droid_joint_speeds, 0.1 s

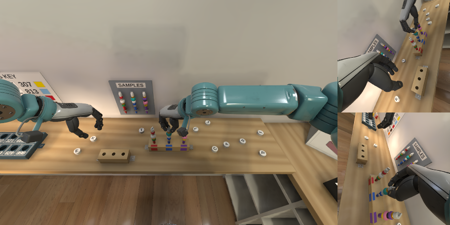R joints 91 29 -95 111 59 -56 44, 452 -3 140, 0 0 -100, 67 74 0, 8, tips 13 36 124, 24 59 125, 6 60 124. L joints 107 80 -104 131 78 -51 20, 410 264 187, 0 0 -100, -82 58 0, 30, tips 15 -24 125, 24 -69 125, 6 -69 125. Torso joints 349. Base. Head 0 45. Camera 135 0 548, 71 0 -71, 0 -100 0

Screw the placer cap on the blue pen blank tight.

[0.19, 0.04, -0.16, -0.45, 1.34, 0.65, -2.07, 0.87, 0.004, -0.011, 0.001, 0.004, 0.020, 0.001, 0.000, 0.011, 0.000, 0.01, 0.00, 0.00, -0.01, 0.01, 0.00, -0.01, 0.68, 0.000, 0.000, 0.000, 0.000, 0.000, 0.000, 0.000, 0.000, 0.000, -0.003, 0.000, 0.000, 0.00, 0.00, 0.00]
